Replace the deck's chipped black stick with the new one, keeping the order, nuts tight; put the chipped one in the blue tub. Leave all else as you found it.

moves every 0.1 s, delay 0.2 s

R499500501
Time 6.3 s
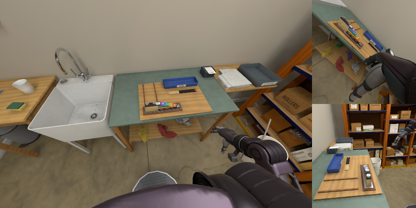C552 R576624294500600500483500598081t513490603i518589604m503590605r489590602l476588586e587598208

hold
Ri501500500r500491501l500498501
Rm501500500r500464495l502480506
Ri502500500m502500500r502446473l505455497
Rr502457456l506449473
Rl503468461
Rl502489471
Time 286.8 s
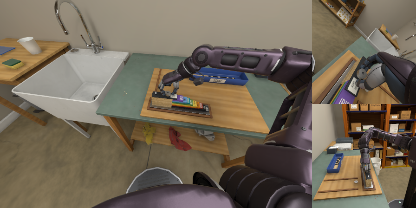C552 R516583336501600500400501497029t512518604i520560605m506560605r492534555l482533548e592534300

R498501499500444500500e462495526
R498500499500459500500e469490518
R499499499501482500500
hold
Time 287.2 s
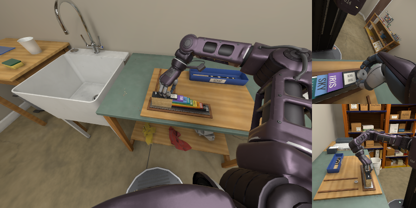C552 R516584335500600499428499430029t512518604i520560605m506560605r492534556l482533550e578534310

hold
R499500499500501499500t500502500i500497500m500498500e499497500
Rt500505500i500494500m500496500e499494499
R498500499500502500500m500496500
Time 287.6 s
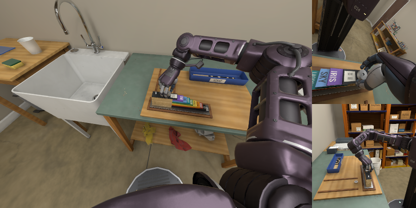C552 R516583336499600500431500428029t512518604i520560605m506560605r492534556l482533550e578534310

R499499499500504500500t500505500i500496500m500496500
R499499499500512500500t500504499i500498499m499500500
R499500499500521500500t501509498i499496499m500498499r500500498l500500498
R500500499501536500500t502514496i499494498m500495498l501500498e525495482
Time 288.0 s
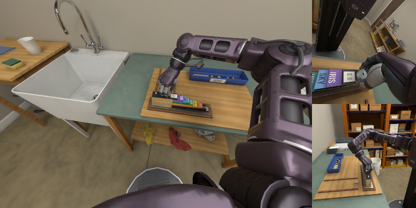C552 R515583336500600500427500431022t513521605i520555606m506556605r492534556l482533550e578532310

R500499499501549499500t502514496i499494498r500500497
R499499498500554500500t502514496i499492498m500493498l501500498e527484473
R499499499500553501500i498491498r500500498
R499499499500547501500r500500498l500500498
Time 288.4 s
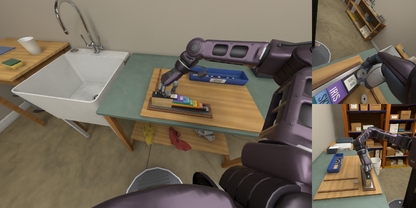C552 R516584336501600500401501483019t512524604i520555605m506556605r492534553l483533548e587530303

R499499499500541500500t504513496r500500498l500500498e499470486
R499499499500538500500e494474491
R499500499500537500500r500500498l500500498e497491497
R499500499500538500500e500507504
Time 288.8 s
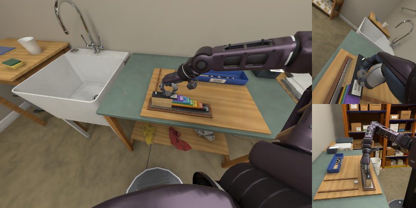C552 R516584336501600500415501553019t512524604i520555606m506556605r492534551l482533546e591517294

R499499499500540500500e498515511
R500499500500547500500r500501498l500501499e487510518
R500499500500553500500e470492521
R499499499500556500500e453475521
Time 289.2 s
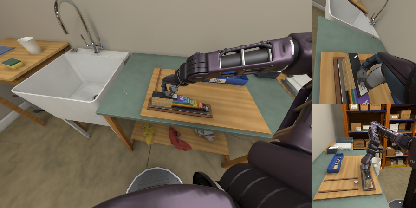C552 R515584335500600500452500588019t512524604i520555606m506556605r492534549l482533544e590520296

R499500499500558499500e438460515
R499500499500558499500e428453506
R500499499500557499500r499501499l500501499e424456496
R500499499500557499500e426465491
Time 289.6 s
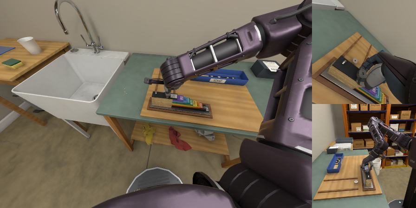C552 R515584336500600499531501595019t513523604i520555606m506555605r492535548l482534544e572511304

R500499499501554500500e444485496
R500499499501536500500
R500499499500514500500
hold
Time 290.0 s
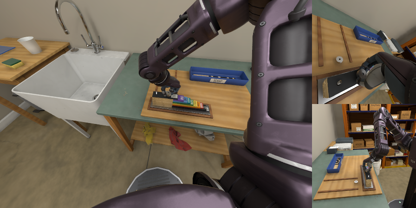C552 R516584336500600500590500544019t513523604i520554606m506555605r491535547l482535543e544497302

hold
R500499499500499500500t501508498i499496499m500497499
R500499499500496500500t500501500i500499500m500499500
R499498499500488500500t500498500i500502500m500502500
R499498499500478500500t500497500i500504500m500504500
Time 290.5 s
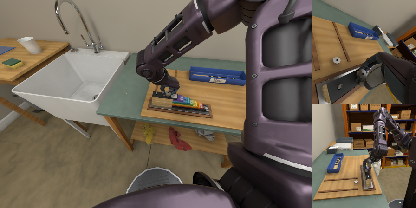C552 R516584336500600500592500539020t513522604i520554606m506555605r491535547l482535543e541498303

R499499499500463500500t500497500i500504500m500504500e521493491
R499499498500451500500
R499499497500445500500t500499500i500503500r500500501l500499502e559514498
R499500498500443500500m500501500r500499503l500499503e579537505
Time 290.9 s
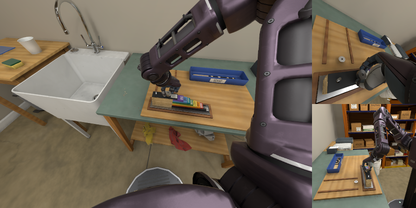C552 R516583336500600500574500567026t513519604i520558606m506558605r491535547l482535543e546496301

R500501500500444501500e582553501
R500500500500444501500e575559493
R500499500500445500500r500500502l500500501e560553487
R500500500500448500500l500500501
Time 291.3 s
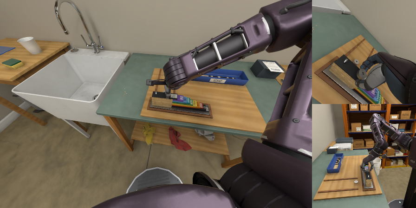C552 R515583335500600499501501600030t513518604i520561606m506560605r491535550l481534545e574508300

R499500500500452500500
R499499500500454501500r500500502l501500501e515518493
R499499501500455501500l501500501e509525501
R500500501501455501500l500500501
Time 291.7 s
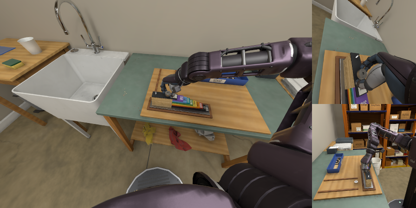C552 R515584335501600500431501573030t513518604i520561606m506560605r491534551l481534546e592523296

R500500500501454500500r500500502l500500501
R499500499500451500500l500500501
R498500499500447500500l500500501
R498500499500443500500r500500501e469509527
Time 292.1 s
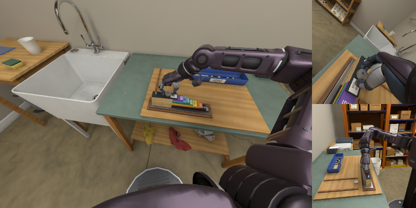C552 R516583336500600500401500515030t513518604i520561606m506560605r491534553l481534548e593532298

R498501499500443500500e462495526
R498500499500459500500l501500501e469489518
R499499499501482500500
hold
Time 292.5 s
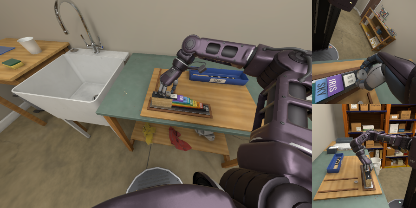C552 R515584335500600500420500440030t513518604i520561606m506560605r491534555l481534549e581535308

Rl500499501
Rt500502500i500496499m500498500
Rt500505500i500493499m500495500
Ri500494500e499495499
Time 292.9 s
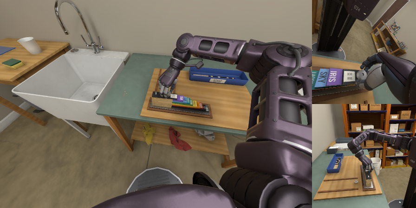C552 R516584336499600500431500428030t513518604i520561606m506560605r491534555l482534549e578534310

R499500499500502499500t499504500m500496500
R499500499500503499500t500501500i500501500m500499500
R499500499500509500500t500507499i499498499m499497499r500500499l501500499
R499500499500517500500t501513496i499495498m499495497r500500498l501500498
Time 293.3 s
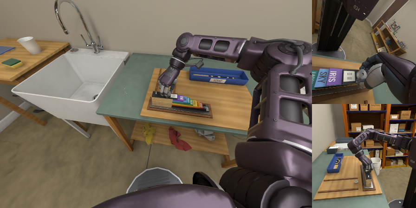C552 R515583336500600500430500429022t513521605i520555606m506556605r491534555l482533550e577532310

R500500499500532500500t502515496i499493498m499494497e522496485
R499499499500546500500t502515496i499492498m500493498r500500498l501500498
R499499499501553500500r500500498l501500498e530488473
R499499499501555500500r500500498
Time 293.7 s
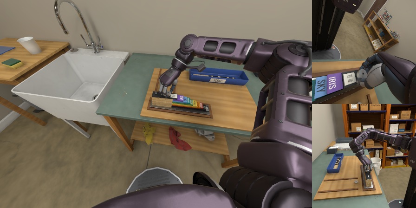C552 R516584336501600500414500450019t512523604i520555605m505555604r491534554l482533548e583531306

R499499499500550501500r500500498l500500498e512474478
R499499499500543501500
R499500499500538500500r500500498l500500498e496473489
R499500499499537500500e497488496
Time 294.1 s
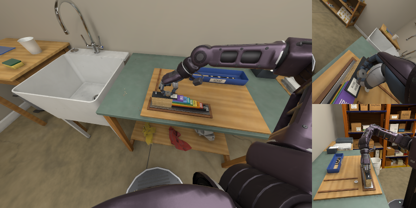C552 R515584336501600500403501524019t512524604i520555605m505555605r492534551l483533546e591524297

R499500499499538500500e500503502
R499500499500539500500t504513496m500492497r500501498l500501499e499513509
R499499500501545500500e491513516
R500499500501552500500
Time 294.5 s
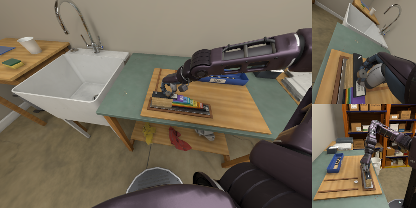C552 R516584335501600499429501571019t511524604i520555605m505555605r492534550l482533545e590518294

R499500499500556500500e459482522
R499500499500558500500e442463517
R499499499500558499500t501513496r500501499l500501499e429452509
R500499499500557498500e423453499
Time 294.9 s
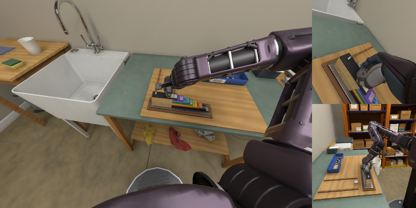C552 R515584335499600500493500600019t513524604i520555605m505555605r492535548l482534544e581517302

R500499499500558498500e422461492
R500499499500558499500e435479494
R500499499500543500500
R500499499500520500500
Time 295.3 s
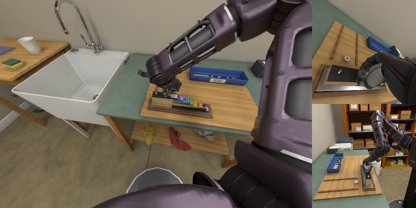C552 R516584336500600500570500572019t513523604i520555605m505554605r492536547l482535543e551499303

hold
hold
Rm500495498
R500499499500498500500t501507498i499497499m500497499
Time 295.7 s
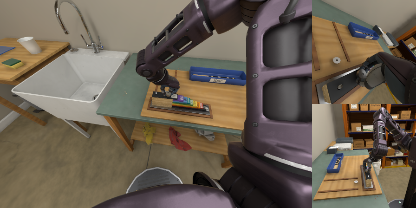C552 R516584336500600500592500539019t513523604i520554605m505554605r492536547l482535543e541498303

R500499499500496500500t500499500i500501500m500501500
R499498498500489500500t500498500i500503500m500502500
R499498498500478500500t500496500i500504500m500504500
R499499499500463500500e520493491
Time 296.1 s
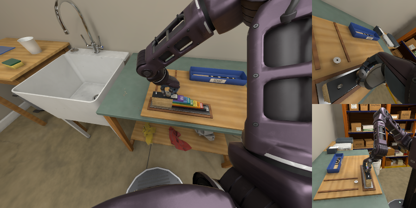C552 R516584336500600500590500543022t514521604i520555605m505555605r492536547l482535543e542497302

R499499499500451500500t500498500
R499500498500445500500i500501500m500502500r500498502l500498502e558514498
R499500498500443500500t499500500i500501500m500502500r500498505l500498505e578537504
R500500500500444501500r500499505e582552501
